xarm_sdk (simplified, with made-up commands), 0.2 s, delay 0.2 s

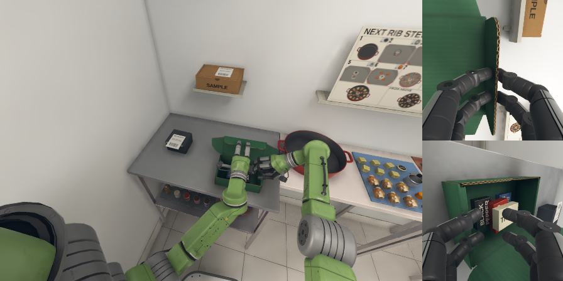R 570 -124 97, 4 67 -74, 3 74 67, 26, tips 19 -21 147, 18 21 147, -18 21 147, -18 -21 147. L 611 -38 216, 100 -6 2, -2 0 100, 0, tips 18 8 147, 18 -8 147, -18 -8 147, -18 9 147. Base. Camera 110 14 749, 68 12 -72, 18 -98 0
right.set_servo_cartesian([570.1, -124.0, 96.6, 138.1, 0.8, 177.1])
right.set_gripper_position(177)
right.move_thumb(18.8, -21.3, 146.6)
right.move_index(18.4, 20.9, 146.8)
right.move_middle(-18.4, 21.3, 146.7)
right.move_ring(-18.4, -21.0, 147.0)
left.set_servo_cartesian([610.6, -37.6, 215.9, 89.1, -0.1, 86.6])
left.set_gripper_position(2)
left.move_thumb(18.1, 8.3, 147.2)
left.move_index(18.4, -8.0, 146.7)
left.move_middle(-18.4, -7.8, 146.9)
left.move_ring(-18.4, 8.9, 146.6)
base.move(0.0, 0.0, 0.0)

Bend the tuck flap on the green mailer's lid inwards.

right.set_servo_cartesian([568.2, -124.3, 90.3, 137.9, -0.1, 177.0])
right.set_gripper_position(179)
right.move_index(18.4, 20.5, 146.5)
right.move_middle(-18.4, 21.5, 146.9)
right.move_ring(-18.4, -40.5, 149.7)
left.set_servo_cartesian([611.6, -37.2, 215.2, 89.1, -0.1, 86.6])
left.set_gripper_position(61)
left.move_thumb(18.1, 15.0, 146.2)
left.move_index(18.4, -14.8, 145.8)
left.move_middle(-18.4, -14.7, 146.2)
left.move_ring(-18.4, 15.0, 146.1)
base.move(-0.1, -0.1, 0.0)
